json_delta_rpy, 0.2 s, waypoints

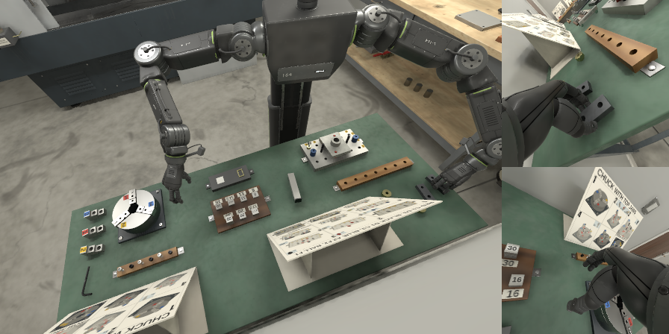R 463 -461 151, 0 0 -100, 94 -34 0, 65, tips 13 0 104, 20 78 105, 5 78 105, -8 34 56, -18 33 50. L 459 479 15, 0 0 -100, -36 93 0, 23, tips 13 -20 104, 20 -56 106, 5 -56 105, -9 -33 53, -17 -33 47. Base. Camera 842 -196 815, -56 -4 -83, 6 99 -8

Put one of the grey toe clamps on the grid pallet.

{"right": {"position": {"x": -0.1, "y": -0.2, "z": 0.0}, "rotation": {"roll": 0.1, "pitch": 0.0, "yaw": 0.0}, "thumb": {"thumb_x": 0.1, "thumb_y": -0.2, "thumb_z": 0.0}, "middle": {"middle_x": 0.0, "middle_y": 0.1, "middle_z": 0.0}, "ring": {"ring_x": -0.1, "ring_y": 0.8, "ring_z": -0.1}, "little": {"little_x": 0.3, "little_y": 0.0, "little_z": 0.1}}, "left": {"position": {"x": -10.0, "y": -11.9, "z": 20.1}, "rotation": {"roll": 0.0, "pitch": 0.1, "yaw": -4.5}, "grip": 0.10, "thumb": {"thumb_x": 2.1, "thumb_y": -21.0, "thumb_z": -6.1}, "index": {"index_x": -1.5, "index_y": 11.9, "index_z": -3.1}, "middle": {"middle_x": -0.4, "middle_y": 9.1, "middle_z": -3.8}, "ring": {"ring_x": 0.0, "ring_y": 0.0, "ring_z": -2.0}, "little": {"little_x": 0.0, "little_y": 0.0, "little_z": -2.0}}, "base": {"forward": -0.1, "left": 0.1, "turn_left": 0.0}}
